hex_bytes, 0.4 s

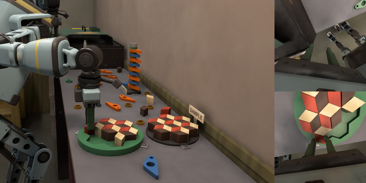R -134 358 791, 0 100 0, 30 0 -95, 31. L -491 200 1642, 0 100 1, -32 1 -95, 43. Base. Camera 401, 1 30 95, 100 -5 0

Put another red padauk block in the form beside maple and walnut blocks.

8756756968018027AAB788008008008008008009B9800800800
